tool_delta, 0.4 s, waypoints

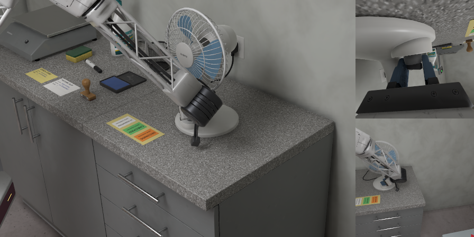R -8 925 1657, -17 55 82, -98 0 -20, 31. Camera 987, -3 50 87, 100 5 0

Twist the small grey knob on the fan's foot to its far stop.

R500500500511500507469
